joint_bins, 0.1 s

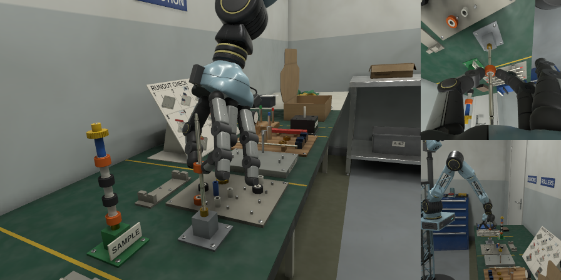R joints 36 38 54 130 -13 20 -150, 540 197 915, 2 43 -90, -99 14 5, 20, tips 0 -24 175, 30 100 175, 0 19 177, -30 99 175. Torso joints 492. Camera 184 495 1079, 71 -65 -27, -68 -73 -7

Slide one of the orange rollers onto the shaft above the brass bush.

127 136 124 128 124 122 126 9 128 128 128 128 128 128 128 128 128 128 128 128 128
